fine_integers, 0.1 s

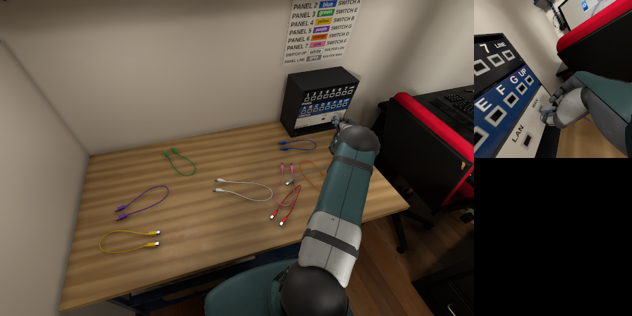R 695 -520 891, 96 -6 -26, -7 -100 0, 15, tips 15 25 124, 15 68 125, 6 44 74. Base. Head -15 49. Camera 15 153 1562, 64 -17 -75, -26 -97 0
69487,-51964,89074,24568,-817,18894,1537,1519,2524,12433,1531,6759,12521,575,4364,7401,0,0,0,-2585,8504

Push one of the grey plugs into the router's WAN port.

69525,-52000,89032,24567,-780,18878,1506,1592,2483,12363,1513,6741,12519,677,4344,7519,1,0,0,-2582,8500
